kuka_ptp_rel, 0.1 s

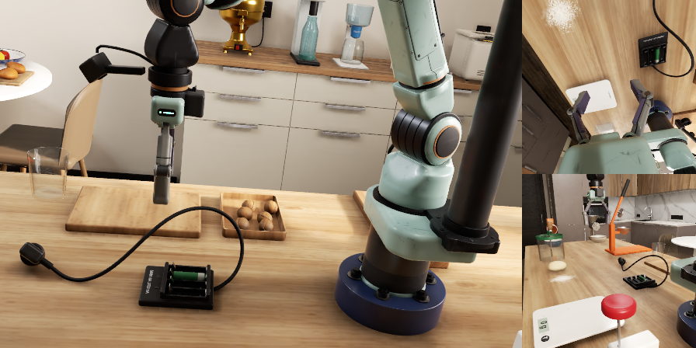R joints -25 22 -3 94 -3 64 25, 362 156 253, 0 0 -100, -1 -100 0, 69. Camera 342 769 516, -13 -92 -37, -99 10 12

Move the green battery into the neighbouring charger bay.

PTP_REL {A1 1.42, A2 -0.79, A3 -1.31, A4 4.01, A5 -0.36, A6 -3.19, A7 -2.10}
GRIP(28.8)
